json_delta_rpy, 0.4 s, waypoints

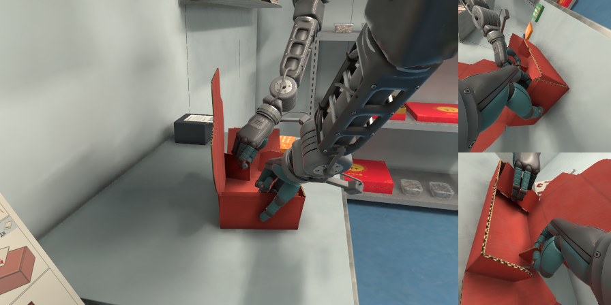R 89 -93 899, 35 1 -94, 47 86 18, 0, tips 14 38 105, 19 51 109, 7 45 62, -10 43 55. L 49 106 899, 48 -6 -88, 2 100 -6, 37, tips 16 -25 124, 23 -80 125, 6 -75 125, -10 -42 58. Base. Camera 106 733 1254, 2 -94 -35, -100 -2 0

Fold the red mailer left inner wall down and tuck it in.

{"right": {"position": {"x": 0.6, "y": 0.0, "z": -0.6}, "rotation": {"roll": -0.3, "pitch": 0.1, "yaw": 0.3}, "grip": 0.01, "thumb": {"thumb_x": 6.4, "thumb_y": 20.1, "thumb_z": -12.8}, "index": {"index_x": 5.3, "index_y": -20.5, "index_z": -17.7}, "middle": {"middle_x": 0.0, "middle_y": -0.1, "middle_z": 0.0}, "ring": {"ring_x": 0.0, "ring_y": -0.9, "ring_z": 0.8}}, "left": {"position": {"x": 0.4, "y": 0.0, "z": 2.4}, "rotation": {"roll": -3.0, "pitch": 0.0, "yaw": 0.0}, "grip": 0.23, "thumb": {"thumb_x": -0.9, "thumb_y": -6.8, "thumb_z": -1.1}, "index": {"index_x": -0.2, "index_y": 4.1, "index_z": 0.0}, "middle": {"middle_x": 0.0, "middle_y": 1.1, "middle_z": 0.2}, "ring": {"ring_x": -0.1, "ring_y": 0.0, "ring_z": -1.0}}, "base": {"forward": -0.1, "left": -0.2, "turn_left": 0.0}}
